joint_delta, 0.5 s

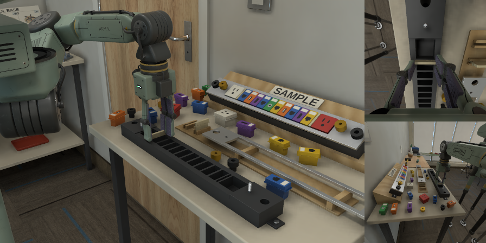R joints -67 101 68 142 -114 -95 12, 502 -31 51, 0 0 -100, 100 0 0, 43. Torso joints 613. Base. Camera 51 -738 438, 55 73 -40, 80 -61 -2

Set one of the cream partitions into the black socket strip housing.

R500501500500499501500510 T499 B500500500
